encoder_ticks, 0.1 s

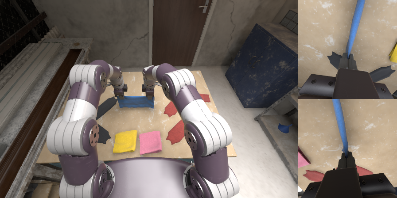R joints -22 39 28 60 -3 48 -67, 544 -6 946, 9 0 -100, 100 0 9, 5. L joints -2 32 31 70 -1 41 -86, 546 176 946, 10 1 -100, -100 -2 -10, 5. Torso joints 730. Base. Head 0 52. Camera 19 1 1599, 62 0 -79, 0 -100 0
1802,2493,2364,2736,2016,2590,1290,5,2026,2410,2403,2847,2033,2516,1070,5,730,0,0,2048,2048,2639

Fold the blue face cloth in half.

1802,2492,2365,2736,2015,2589,1291,4,2026,2409,2403,2848,2033,2515,1070,5,730,0,0,2048,2047,2639
